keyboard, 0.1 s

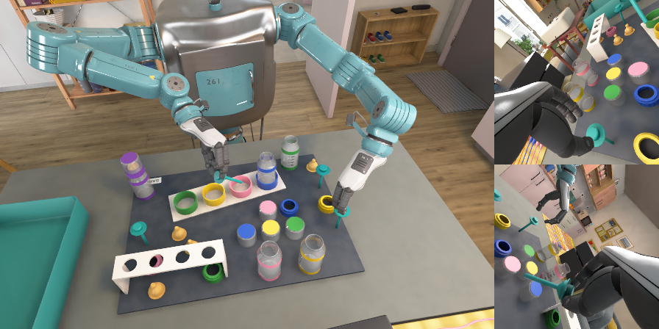R -99 539 494, 6 90 -42, 72 -34 -61, 9, tips 15 30 124, 16 63 126, 6 44 69. L 209 595 443, 0 100 0, 64 0 77, 37, tips 15 -21 124, 21 -73 125, 4 -73 125. Base. Camera 734, -3 72 69, 100 5 0

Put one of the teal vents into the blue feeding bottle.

R> d9 r4 w8 k2 q3 j2 x9 L> x1
